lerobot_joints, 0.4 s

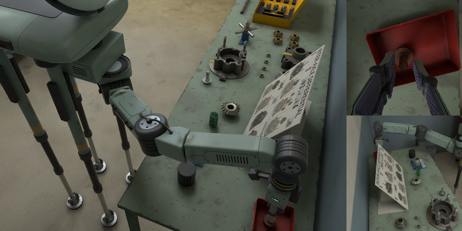R joints 45 105 -82 48 -86 101 -166, 864 -240 76, 10 -4 -99, -18 -98 2, 29. Torso joints 550. Camera 747 -686 865, -26 63 -73, 92 39 0
{"j1.pos": 45.5, "j2.pos": 105.3, "j3.pos": -82.0, "j4.pos": 47.9, "j5.pos": -86.2, "j6.pos": 100.6, "j7.pos": -165.7, "grip.pos": 24, "t1.pos": 550.4}

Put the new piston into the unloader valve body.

{"j1.pos": 51.8, "j2.pos": 110.2, "j3.pos": -77.4, "j4.pos": 58.5, "j5.pos": -81.5, "j6.pos": 105.8, "j7.pos": -160.8, "grip.pos": 24, "t1.pos": 550.3}
